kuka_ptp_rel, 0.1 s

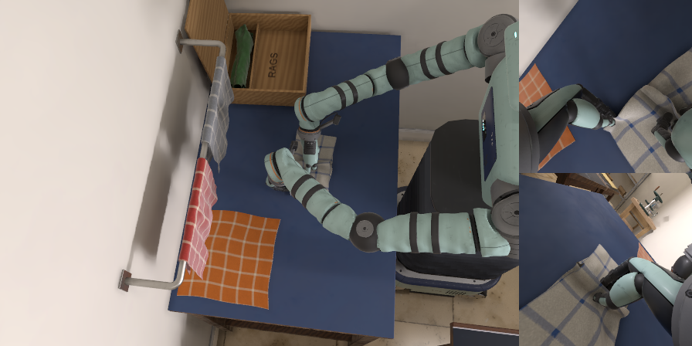R joints 50 15 -28 73 91 -96 -25, 517 -16 14, 0 0 -100, -1 100 0, 5, tips 13 28 104, 18 45 106, 4 46 105. L joints 78 22 -67 51 98 -90 72, 580 59 22, -53 -4 -85, -85 0 53, 0, tips 11 -35 105, 18 -42 106, 4 -43 106. Torso joints 227. Base. Camera 478 561 1364, 13 -37 -92, -99 -13 -9

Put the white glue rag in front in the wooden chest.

R: GRIP(0.0)
R: SET_thumb({thumb_x 0.0, thumb_y 1.5, thumb_z 0.1})
R: SET_index({index_x 0.2, index_y -1.2, index_z -0.6})
R: SET_middle({middle_x 0.0, middle_y -1.4, middle_z 0.1})
L: PTP_REL {A1 0.04, A2 -0.06, A3 0.02, A4 -0.13, A5 0.02, A6 -0.01, A7 -0.06}
